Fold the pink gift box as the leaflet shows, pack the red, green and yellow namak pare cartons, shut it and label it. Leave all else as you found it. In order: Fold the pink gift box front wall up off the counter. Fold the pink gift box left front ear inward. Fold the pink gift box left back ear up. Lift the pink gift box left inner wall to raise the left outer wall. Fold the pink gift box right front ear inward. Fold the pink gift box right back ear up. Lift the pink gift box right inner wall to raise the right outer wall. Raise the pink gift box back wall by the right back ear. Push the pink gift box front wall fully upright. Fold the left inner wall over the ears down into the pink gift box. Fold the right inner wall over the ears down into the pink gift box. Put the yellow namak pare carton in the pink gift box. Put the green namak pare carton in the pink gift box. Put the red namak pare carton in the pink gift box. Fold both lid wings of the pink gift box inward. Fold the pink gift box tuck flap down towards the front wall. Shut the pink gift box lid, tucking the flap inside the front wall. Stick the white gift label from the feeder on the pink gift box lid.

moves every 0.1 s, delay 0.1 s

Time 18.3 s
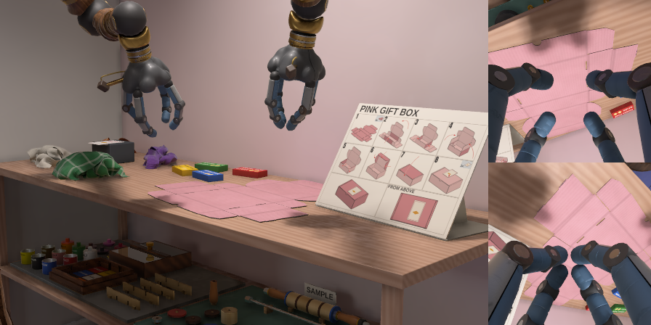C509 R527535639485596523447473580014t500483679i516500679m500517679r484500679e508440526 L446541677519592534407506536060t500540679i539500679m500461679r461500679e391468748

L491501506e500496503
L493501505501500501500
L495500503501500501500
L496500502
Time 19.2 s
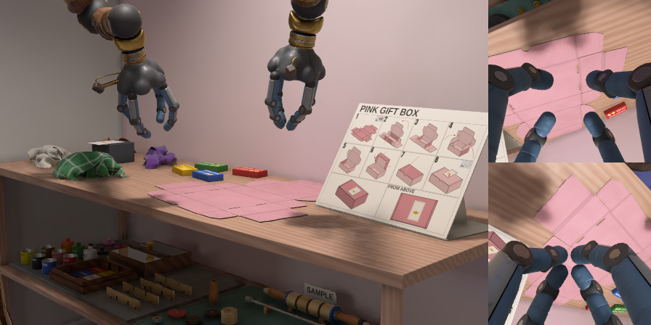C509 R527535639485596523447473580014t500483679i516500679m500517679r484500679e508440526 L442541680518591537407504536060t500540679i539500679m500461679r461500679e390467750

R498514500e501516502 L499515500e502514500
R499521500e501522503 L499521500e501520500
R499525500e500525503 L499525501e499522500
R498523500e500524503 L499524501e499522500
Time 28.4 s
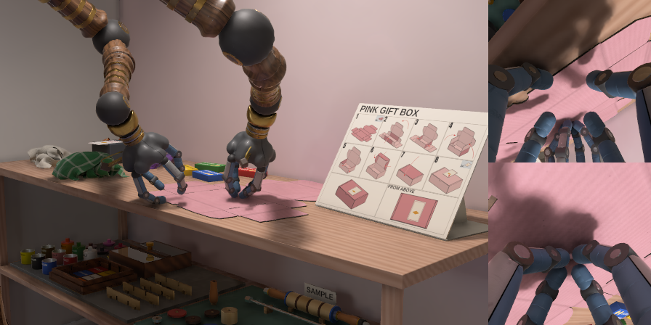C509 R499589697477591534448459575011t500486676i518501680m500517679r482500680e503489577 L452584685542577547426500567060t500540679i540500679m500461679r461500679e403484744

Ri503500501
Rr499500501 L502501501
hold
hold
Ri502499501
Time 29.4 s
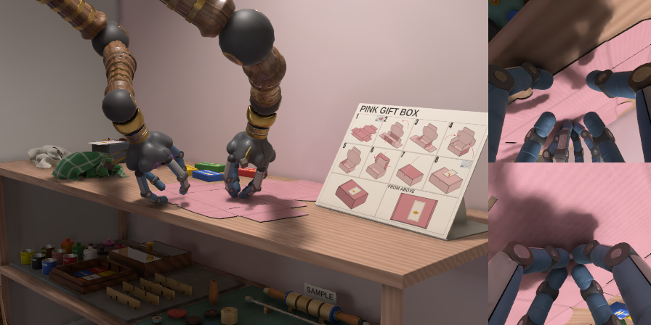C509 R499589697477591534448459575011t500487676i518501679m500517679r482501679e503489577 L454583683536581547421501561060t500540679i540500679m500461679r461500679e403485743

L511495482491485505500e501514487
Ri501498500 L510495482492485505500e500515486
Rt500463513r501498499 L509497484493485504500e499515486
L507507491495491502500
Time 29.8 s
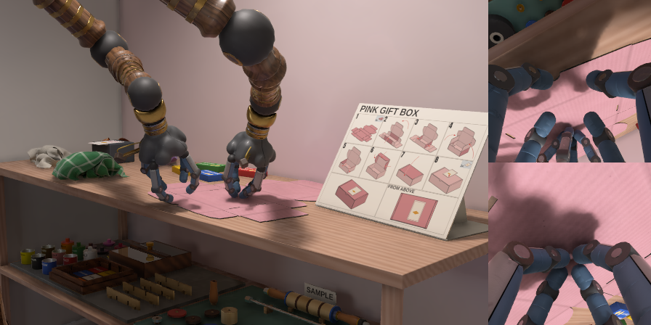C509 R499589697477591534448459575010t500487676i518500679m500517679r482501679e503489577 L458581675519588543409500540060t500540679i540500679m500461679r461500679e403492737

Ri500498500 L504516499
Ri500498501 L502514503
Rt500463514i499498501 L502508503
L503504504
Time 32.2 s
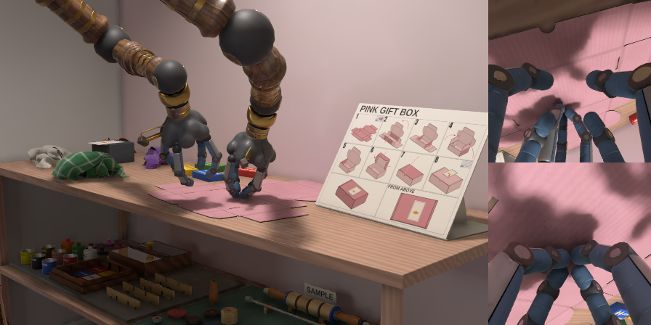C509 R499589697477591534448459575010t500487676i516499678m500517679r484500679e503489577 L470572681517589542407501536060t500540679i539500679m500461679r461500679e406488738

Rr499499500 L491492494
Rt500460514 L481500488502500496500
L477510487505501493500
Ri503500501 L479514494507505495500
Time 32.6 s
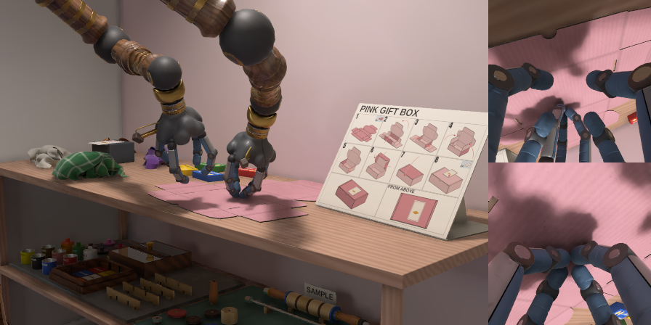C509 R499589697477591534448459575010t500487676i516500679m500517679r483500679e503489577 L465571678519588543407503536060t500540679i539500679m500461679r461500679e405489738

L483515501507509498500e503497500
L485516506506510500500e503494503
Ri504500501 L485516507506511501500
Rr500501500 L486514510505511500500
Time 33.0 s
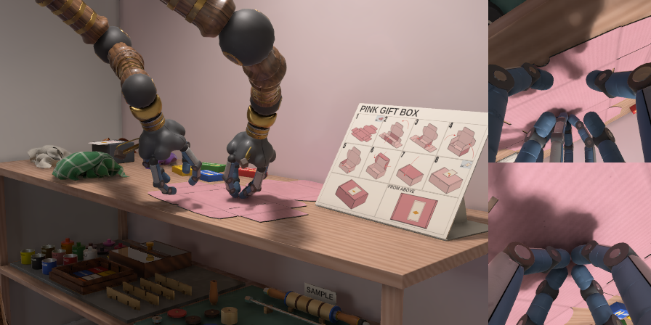C509 R499589697477591534448459575010t500487676i516500679m500517679r483500679e503489577 L458577678528583549412501548060t500540679i539500679m500461679r461500679e406489738

Ri503500501 L488512515504512498500
Ri502500501 L489512517503512498500
Rt500459513i502500501 L491511516503511498500
Ri502500502r500499500 L494507509501507499500
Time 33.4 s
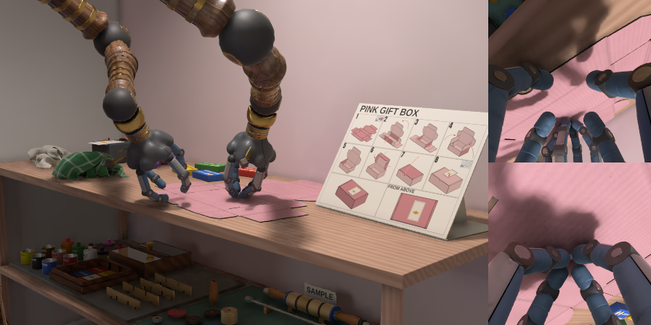C509 R499589697477591534448460575010t500487676i518500679m500517679r483501679e503489577 L453583684539578548423500564060t500540679i539500679m500461679r461500679e404485742

L498502504
Rt500460514 L500500501500500500500
Ri502500502
L501500499499499501500
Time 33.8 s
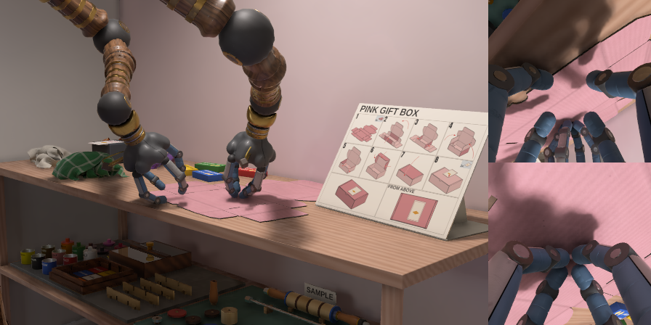C509 R499589697477591533448459575011t500486676i517500679m500517679r483500679e503489577 L453584686542578547426500567060t500540679i539500679m500461679r461500679e404483744

L504498492496493502500
Rt500461513i502500501 L508496485493487504500e500512490
Rt500462513 L510494482492484505500
L510494481492484505500
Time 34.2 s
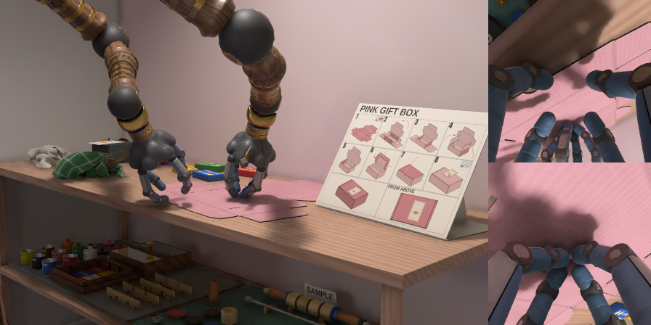C509 R499589697477591533448459575011t500486676i517501679m500517679r483500679e503489577 L455583681532583546417501556060t500540679i539500679m500461679r461500679e404486742

Ri502499501 L510494482492485505500
Rt500463514 L509496484492486505500
L507506491495491503500
L504516499
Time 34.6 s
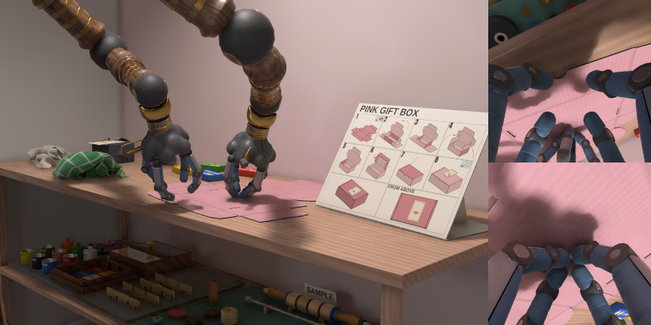C509 R499589697477591534448459575010t500487676i517501679m500517679r483500679e503489577 L458581673515590541407499536060t500540679i539500679m500461679r461500679e403494736

L503515503
Rt500463513i502498500 L502508503
Ri502497500 L503503503e502497502
L504501504
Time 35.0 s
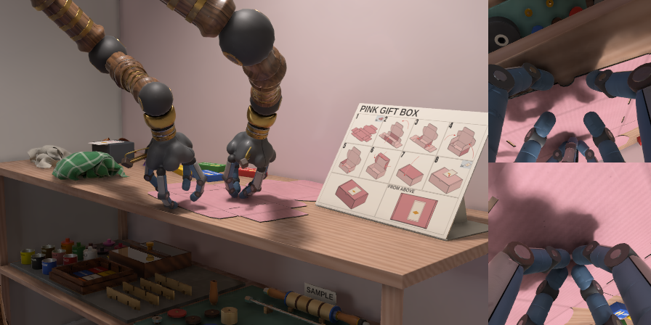C509 R499589697477591534448459575010t500487676i517501679m500517679r483500679e503489577 L460586674515590541406499535060t500540679i539500678m500461679r461500679e403496733

Rt500463514 L506501506i502499501
L507501506
Ri501497501 L504501504
Rr499500501 L502501503
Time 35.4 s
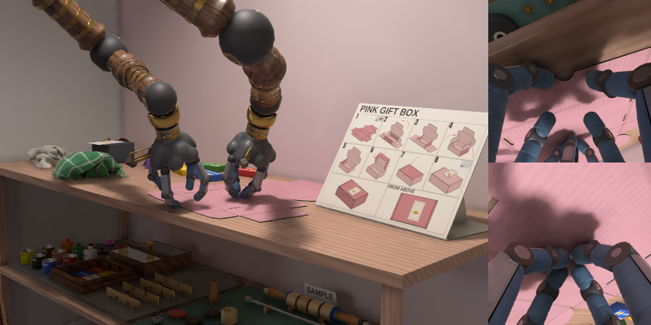C509 R500589697477591534448459575010t500487676i517500679m500517679r484500679e503489577 L462586675515590541407499536060t500540679i540502678m500461679r461500679e403495734

Li501497501
Rt500462513 Li501496501
Ri500498501
L502501504i501495501
L503501504501500498500
L502499503503500496500i500494501
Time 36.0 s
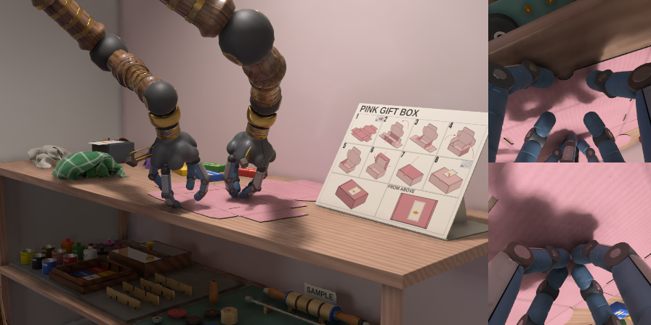C509 R499589697477591534448459575010t500487676i517500679m500517679r483500679e503489577 L462586675515590540407499536060t500540679i541502679m500461679r461500679e403495734

L500498502505500493500i499493501
L499496501506499491500i497492501
L499495500507499490500i496492500
Ri501498500r500500499 L499494500507500490500i494491499
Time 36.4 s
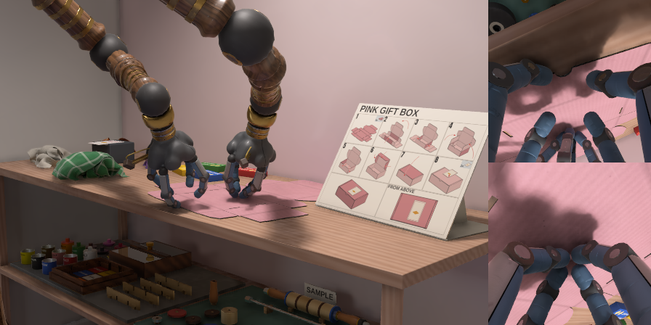C509 R499589697477591534448459575010t500487676i517500679m500517679r483500679e503489577 L462584675522587545407505536060t500540679i544503681m500461679r461500679e404495734

L500493500506500491500i493491498
L501495501i491490497
L502498502502499497500i490489496e504498498
Ri500498500 Li489489496
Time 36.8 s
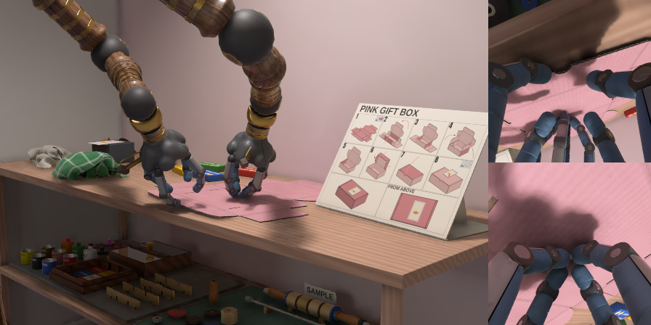C509 R499589697477591534448459575010t500487676i517500679m500517679r483500678e503489577 L461582675531580551408511537060t500540679i545503681m500461679r461500679e405496732

Li488489496
Li488489495
Rr500500501 L504498503i487488495
L504494504i487488495
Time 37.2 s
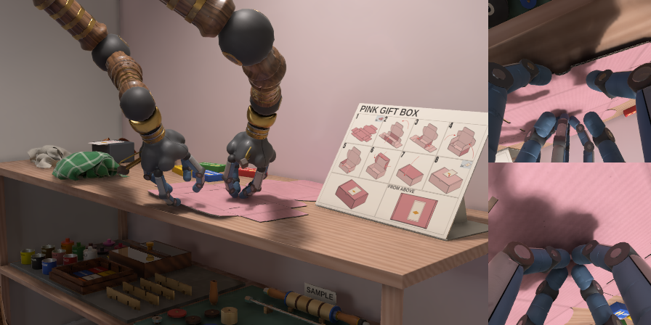C509 R499589697477591534448459575010t500487676i517500679m500517679r483500678e503489577 L461582675531580552408511537060t500540679i544502680m500461679r461500679e406495732

L506490505499499499500i487488495
L509488507498499501500i486488495
L511488508497499504500
Ri500498501 L513488509496499505500i486488495
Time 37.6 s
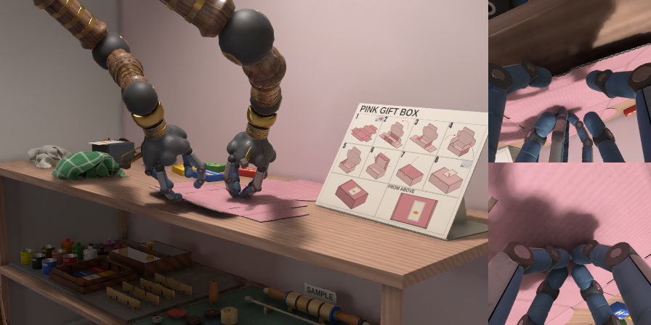C509 R500589697477591534448459575010t500487676i517500679m500517679r484500679e503489577 L462578675529582550408510537060t500540679i543501679m500461679r461500679e405493734

L515489511496499505500i486489495
L516490512496499505500i487489495
R497518500 L517491513496499505500
L517493514497499504500i491490498e504490505
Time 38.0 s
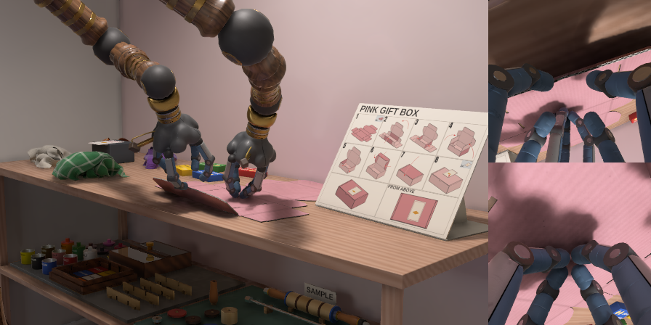C509 R500589697477591534448459575010t500487676i517500679m500517679r483500679e502489577 L466573678520588543407503537060t500540679i536499677m500461679r461500679e405490737

L510493509499499502500i496493500e504492503
L499491500i500494501e502497501
L488493492501499498500i501495500e500503499
R496517500 L479502487504499494500i501496500e499508494
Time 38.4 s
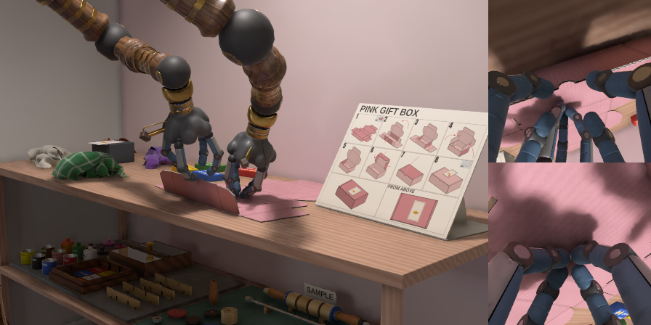C509 R500589697477591534448459575010t500487676i517500679m500517679r484500679e502489577 L470570681516590541407500536060t500540679i533493677m500461679r461500679e406487739

L477511488506502493500i505507502
L480514496507507496500i507510502
L483515503507510499500i506509502
Ri501498500 L485516506506511501500
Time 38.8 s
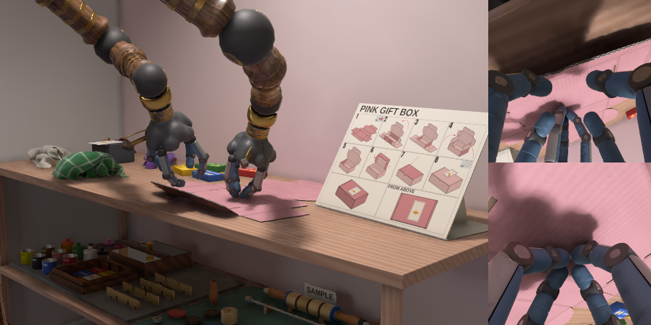C509 R500589697477591534448459575010t500487676i516500679m500517679r484500679e503489577 L461573677524585547409504540060t500540679i536495678m500461679r461500679e406489737

L486515508505511501500
L487513512505512499500i501501500
Rr499499499 L489512516504512498500
Rr499499500 L490512517503512498500
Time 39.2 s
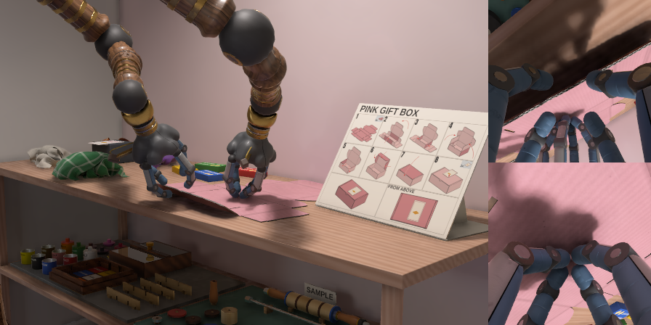C509 R500589697477591534448459575010t500487676i517500679m500517679r484500679e503489577 L455579680533580549417500556060t500540679i539499679m500461679r461500679e406487739

Rr499499500 L491510514502510498500e499488510
hold
L500502504500501500500
Ri501498501
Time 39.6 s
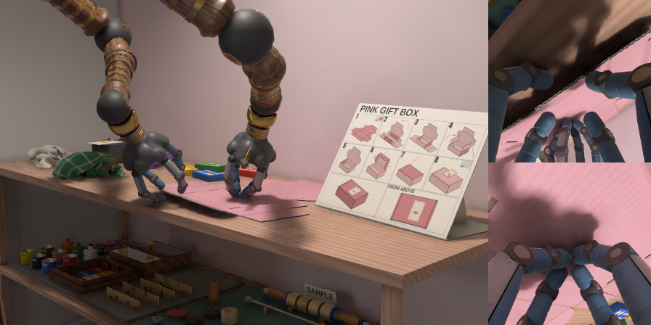C509 R500589697477591534448459575010t500487676i517500679m500517679r483500678e502489577 L452583685542578547426500567059t500539679i540500679m500461679r461500679e405483744

Rr500500501 L500500500t500501500
Rt500463514 L502501507499501501500
L507501522497505503500t500501500
L510498528495506504500
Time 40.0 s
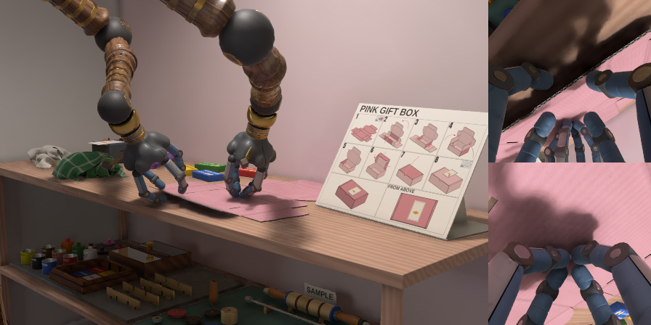C509 R500589697477591534448459575010t500487676i517500679m500517679r483500679e502489577 L453583686542578546426500567060t500540679i540500679m500461679r461500679e405482745

L509492520495504505500
L509486511496501504500
L511481508t500499500e501480510
Rt500462513r499500500 L514481509e504481507
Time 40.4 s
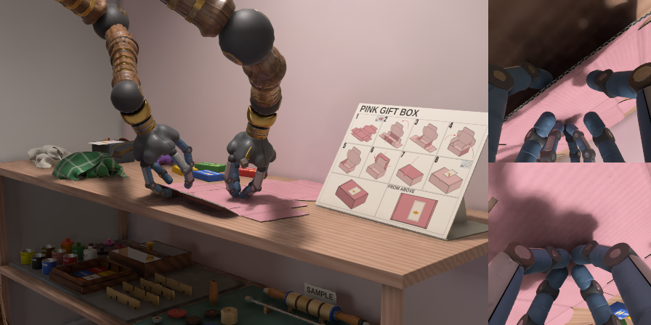C509 R500589697477591534448459575010t500487676i517500679m500517679r484500679e503489577 L457580695539583539430500572060t500540679i541500679m500461679r461500679e401471754

L516483511501500499500i497500499e504484505
L518486512i495499498
L520491514i492499498
L522496516499500501500i489499497
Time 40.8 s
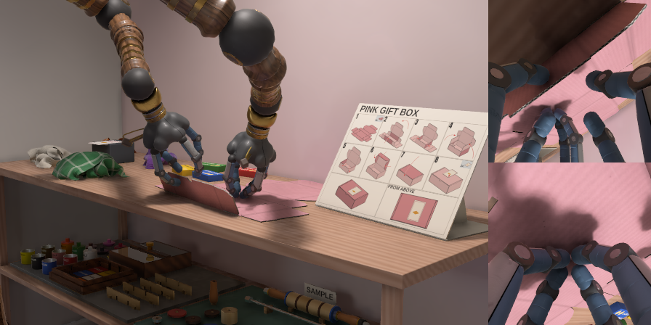C509 R500589697477591534448459575010t500487676i517500679m500517679r483500679e503489577 L464573699540583539430500572059t500539679i547501681m500461679r461500679e403464756

L522502516496500503500i487498497
L521506516494500505500i486498496e500489504
L519508515494500506500i485497496
L516510512495500505500i486498495
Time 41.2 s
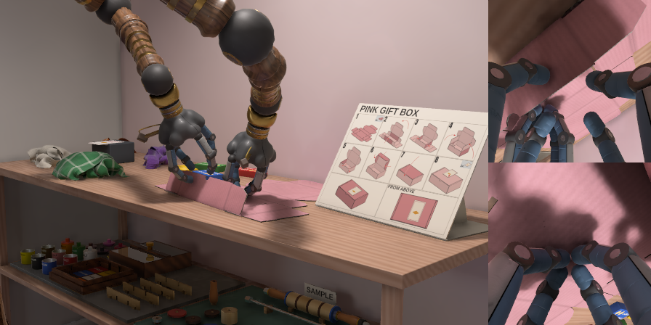C509 R500589697477591534448459575010t500487676i517500679m500517679r483500679e503489577 L472573705535587535430500572059t500539679i545501680m500461679r461500679e403459758

L513511511496499503500i489498496
Rt500461514i502498501
L499498502503500497500i493498499
L491493495507500493500i493498499
